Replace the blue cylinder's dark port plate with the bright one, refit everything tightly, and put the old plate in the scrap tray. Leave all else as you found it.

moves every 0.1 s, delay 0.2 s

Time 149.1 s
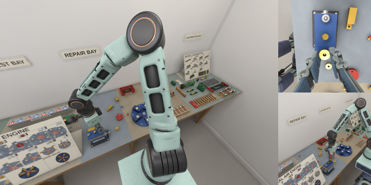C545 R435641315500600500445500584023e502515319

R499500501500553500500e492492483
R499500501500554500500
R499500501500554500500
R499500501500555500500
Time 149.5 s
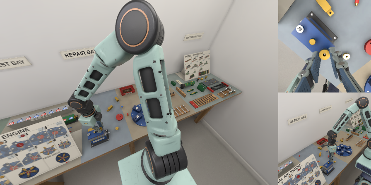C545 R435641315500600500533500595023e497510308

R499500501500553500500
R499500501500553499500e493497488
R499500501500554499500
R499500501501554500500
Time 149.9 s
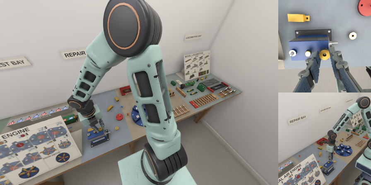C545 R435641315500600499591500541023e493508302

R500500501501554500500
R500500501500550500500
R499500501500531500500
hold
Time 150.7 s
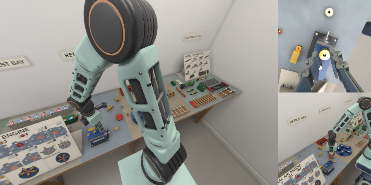C545 R435641315500600500584500445023e490506295

R499499501500481500500
R500498500500465500500e506501509
R502499499500453500500
R501500500500448500500
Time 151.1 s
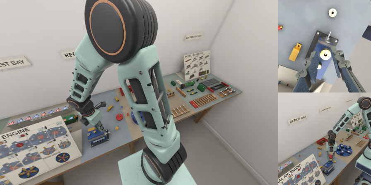C545 R434641315500600500593500463033e492506297

R500500500500447500500
R500500500500447500500
R500500500500447500500e508505516
R500500500500447500500
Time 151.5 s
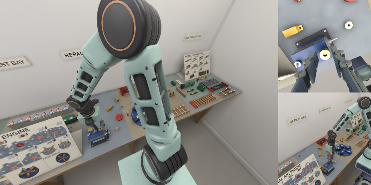C545 R434641315500600500592500539033e494508302

R500500500500447500500
R500500500500447500500
R500500500500447500500e509508520
R500500500500446500500
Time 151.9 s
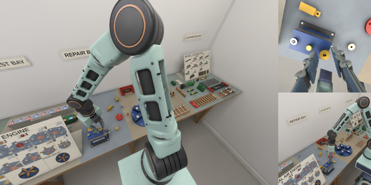C545 R434640315500600500544500590033e497509307

R501500500500447500500
R500500500500447500500
R500500500500448500500e510514523
R500501500500447500500
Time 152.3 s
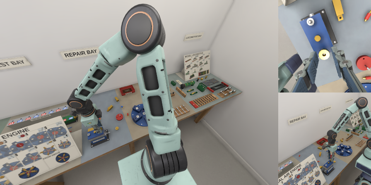C545 R435640315500600500456500590033e502514317

R500501500500447500500
R500500500500448500500
R500500500500447500500
R500500500500447500500e509522523
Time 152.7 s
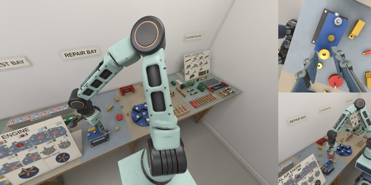C545 R434641315500600500405500531033e506521327

R500500500500447500500
R500500500500447500500
R499500500500446500500
R500500500500447500500
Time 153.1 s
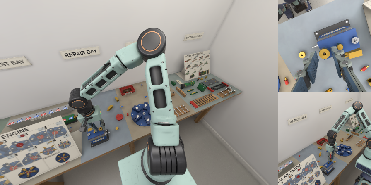C545 R434640315500600500412500453033e509530336

R500500500500447500500e505523518
R500501500500447500500
R500502500500450500500
R500502500500466500500
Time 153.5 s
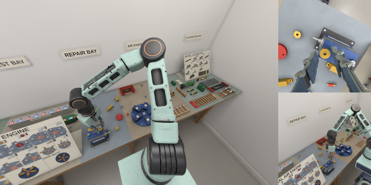C545 R434640315500600500473500404033e511540344

R500502500500485500484
R500501500500503500500
R500500499500517500500
R500500500500534500500e499489493
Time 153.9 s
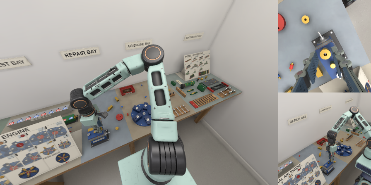C545 R434641315500600500514500401033e512543346

R499500501500547500500
R499500501500553500500
R499500501500554500492e496479485
R499500501500554500500
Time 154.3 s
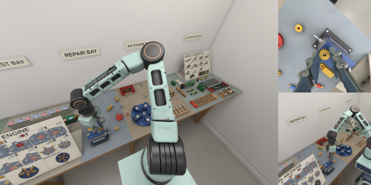C545 R434641315500600500459500409023e510536341

R499500501500554500500
R499500501500555500500e493479481
R499500501500554499500
R499500501501554499500
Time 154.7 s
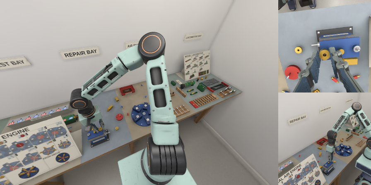C545 R434641315500600500409500458023e509529335

R499500500501555499500e491480477
R499500500501554500500
R499500501500554500500
R499500501500554500500
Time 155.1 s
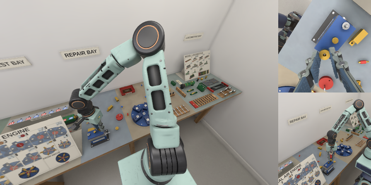C545 R434641315500600500411500546023e504519324

R499500501500554500500e490487479
R499500500500554499500
R499500500500554499500
R499500501501555500500
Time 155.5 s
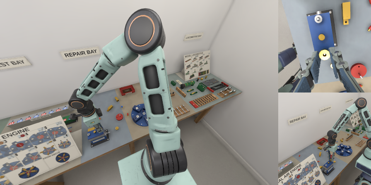C545 R434641315500600500463500593023e501514317

R499500501501554500500e492493482
R499500501500554500500
R499500501500554500500
R499500501501554500500
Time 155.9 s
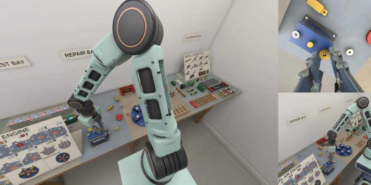C545 R434641315500600500552500586023e496509307

R499500501501554500500
R499500501501554500500
R499500501500554500500
R499500501500553500500e494498491
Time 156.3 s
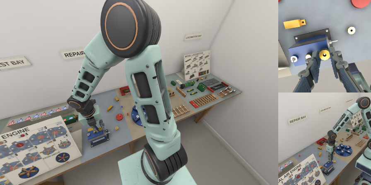C545 R434641315500600500595500531023e493508302

R499500501500551499500
R499500501500531499500
R500500501501511500500
hold
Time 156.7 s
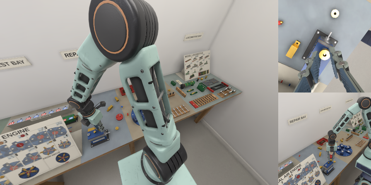C545 R434642315500600499586499449023e490507296

hold
R499500501500491500510
R499499501500481500500
R500498501500466500500
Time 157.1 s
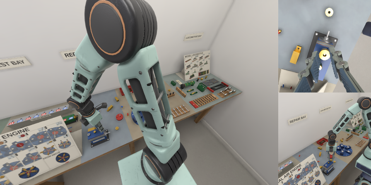C545 R435642315500600500584500445023e490506296

R501498499500453500500
R501499499500447500500e508503513
R500500500500446500500
R500501500500448500500
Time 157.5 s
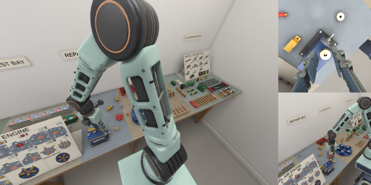C545 R434641315500600500600500501033e493507300

R500501499500447500500
R500500500500447500500
R500500501500446500500e509506518
R500500500500446500500
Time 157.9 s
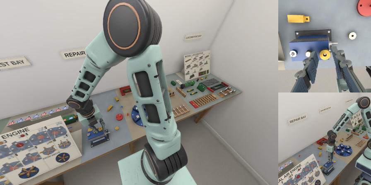C545 R434641315500600500576500565033e495508304

R501500500499448500500
R500500500499447500500
R500500500500447500500e509511521
R499500500500447501500
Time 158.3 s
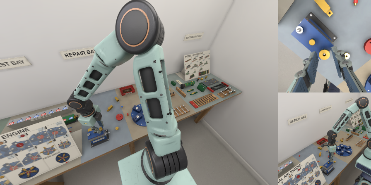C545 R435641315500600500495500600033e500512314

R500500500500448500500
R500500500500447500500
R500500500500447500500e510517523
R500500500500447500500
